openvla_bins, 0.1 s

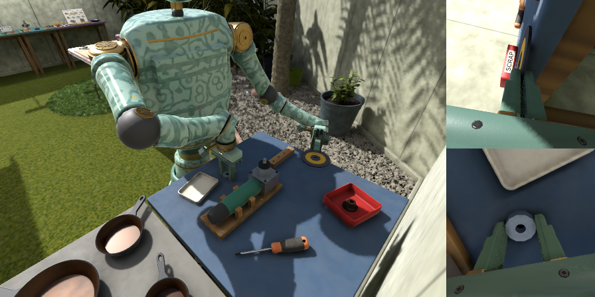R 16 91 848, 5 81 59, -68 -40 61, 35. L 384 10 952, -37 56 -74, 5 81 58, 3. Base. Camera 585, -5 -81 -58

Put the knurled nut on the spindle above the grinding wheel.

127 128 128 128 128 128 1 128 128 128 128 128 128 0 128 128 128
